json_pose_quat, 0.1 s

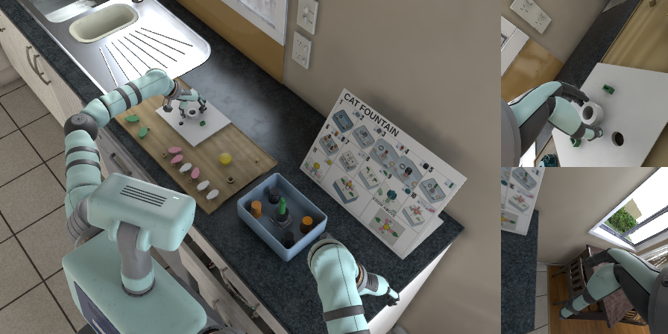R 365 -361 285, 0 0 -100, 64 -77 0, 81, tips 13 -10 103, 18 89 104, 3 90 105. L 604 479 35, 0 0 -100, -94 34 0, 51, tips 12 -8 105, 20 -71 106, 6 -72 105. Base. Camera -83 -455 1269, 43 41 -80, 69 -72 0
{"right": {"position": [0.365, -0.361, 0.285], "rotation": [0.001, -0.940, -0.342, -0.001], "gripper": 0.081, "thumb": [0.013, -0.010, 0.103], "index": [0.018, 0.089, 0.104], "middle": [0.003, 0.090, 0.105]}, "left": {"position": [0.604, 0.479, 0.035], "rotation": [0.000, -0.576, 0.817, 0.000], "gripper": 0.051, "thumb": [0.012, -0.008, 0.105], "index": [0.020, -0.071, 0.106], "middle": [0.006, -0.072, 0.105]}, "base": [0.000, 0.000, 0.000]}

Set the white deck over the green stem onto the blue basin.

{"left": {"gripper": 0.042, "thumb": [0.012, -0.014, 0.105], "index": [0.020, -0.067, 0.106], "middle": [0.006, -0.067, 0.105]}}
